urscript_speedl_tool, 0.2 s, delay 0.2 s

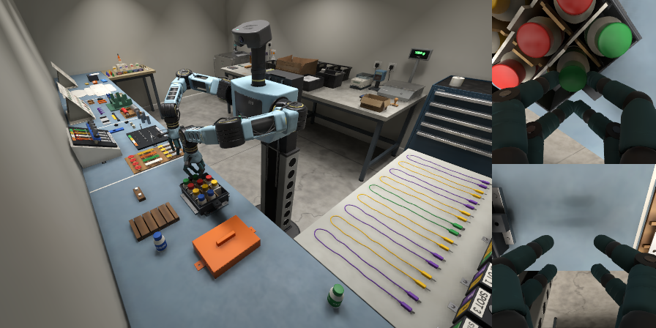R -378 620 1032, 0 100 0, -62 0 78, 41, tips 19 -29 131, 19 29 131, -19 28 131, -19 -28 131. L -269 681 897, 0 100 0, -99 0 12, 23, tips 19 18 131, 19 -21 131, -19 -5 130, -19 6 130. Base. Camera 768, -2 57 82, 100 3 0

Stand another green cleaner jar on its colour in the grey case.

speedl(in_tool([0.000, 0.000, 0.000, 0.00, 0.00, 0.00]), a=5) # right
rq_move(162) # right
set_thumb([0.000, 0.000, 0.000]) # right
set_index([0.000, 0.000, 0.000]) # right
set_middle([0.000, 0.000, 0.000]) # right
set_ring([0.000, 0.000, 0.000]) # right
speedl(in_tool([0.000, 0.000, -0.005, 0.00, 0.00, 0.00]), a=5) # left
rq_move(191) # left
set_thumb([0.000, 0.045, 0.008]) # left
set_index([0.000, -0.062, 0.015]) # left
set_middle([0.000, -0.054, 0.018]) # left
set_ring([0.000, 0.054, 0.018]) # left
set_base([0.000, 0.000, 0.00])
